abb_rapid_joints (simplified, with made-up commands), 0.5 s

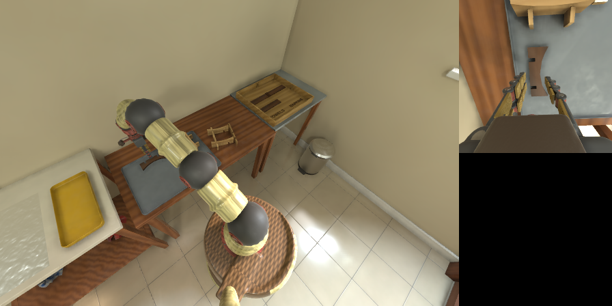R joints 6 61 -3 73 0 49 102, 781 -79 88, 0 -1 -100, -95 31 0, 45. Torso joints 234. Base. Camera 22 132 964, 31 -47 -82, -83 -56 1
MoveAbsJ [5.9,61.0,-3.4,72.8,-0.5,49.2,102.2], v10, fine, tool0;
g_MoveTo 44.6;
Set_torso [233.7];
Set_base [0.0,0.0,0.0];

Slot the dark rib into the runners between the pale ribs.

MoveAbsJ [5.9,63.7,-2.1,71.4,-0.1,46.3,102.1], v80, fine, tool0;
Set_base [-0.1,-0.1,0.0];
